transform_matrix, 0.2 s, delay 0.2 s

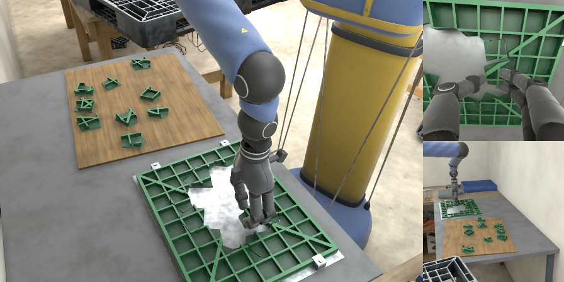R 752 117 62, 1 1 -100, 36 93 2, 24, tips 0 -26 176, 15 20 178, -15 21 178. Base. Camera 1216 430 754, -55 -52 -65, -68 73 0
matrix: -0.934 0.358 0.014 0.752 0.358 0.933 0.013 0.117 -0.008 0.017 -1.000 0.062; gripper: 0.024; thumb: 0.000 -0.026 0.176; index: 0.015 0.020 0.178; middle: -0.015 0.021 0.178
base: 0.000 0.000 0.000

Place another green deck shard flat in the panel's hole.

matrix: -0.934 0.358 0.017 0.751 0.358 0.933 0.016 0.117 -0.010 0.021 -1.000 0.057; gripper: 0.010; thumb: 0.000 -0.020 0.174; index: 0.015 0.015 0.176; middle: -0.015 0.015 0.176
